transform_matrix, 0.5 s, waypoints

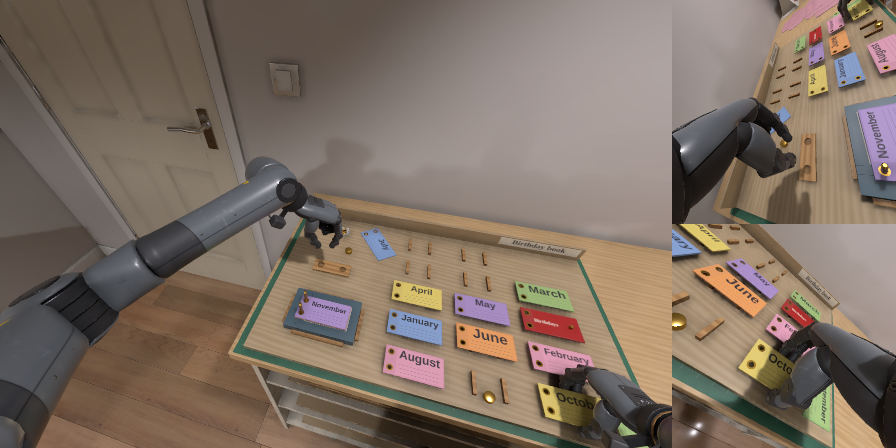R 294 -433 29, -1 0 -100, 97 -23 -1, 56, tips 17 10 124, 27 82 125, 6 83 124, -13 40 66. L 602 44 122, 0 0 -100, -28 96 0, 7, tips 17 -29 123, 25 -63 125, 6 -44 75, -13 -40 67. Base. Camera 133 2 622, 73 2 -68, 3 -100 0
right matrix: 0.228 0.974 -0.006 0.294 0.974 -0.228 0.003 -0.433 0.001 -0.007 -1.000 0.029; gripper: 0.056; thumb: 0.017 0.010 0.124; index: 0.027 0.082 0.125; middle: 0.006 0.083 0.124; ring: -0.013 0.040 0.066
left matrix: -0.960 -0.281 -0.002 0.602 -0.281 0.960 -0.003 0.044 0.003 -0.003 -1.000 0.122; gripper: 0.007; thumb: 0.017 -0.029 0.123; index: 0.025 -0.063 0.125; middle: 0.006 -0.044 0.075; ring: -0.013 -0.040 0.067
base: 0.000 0.000 0.000

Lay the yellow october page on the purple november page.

right matrix: 0.228 0.974 -0.006 0.294 0.974 -0.228 0.003 -0.433 0.001 -0.006 -1.000 0.030; gripper: 0.039; thumb: 0.017 0.021 0.123; index: 0.026 0.077 0.125; middle: 0.006 0.078 0.124; ring: -0.013 0.040 0.062
left gripper: 0.008; middle: 0.006 -0.044 0.074; ring: -0.013 -0.040 0.066
base: 0.000 0.000 -0.001
